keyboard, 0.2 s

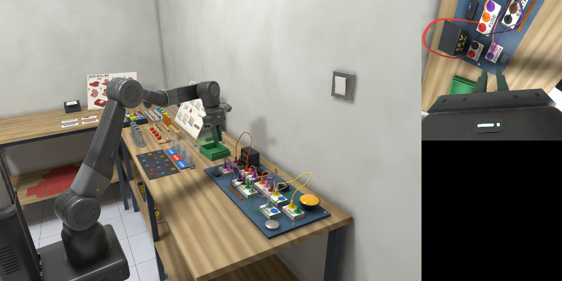R 2 519 1265, 12 99 -8, -57 0 -82, 20. Base. Camera 1483, -2 38 92, 100 6 0

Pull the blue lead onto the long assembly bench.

> a21 w51 i2 e8 j3
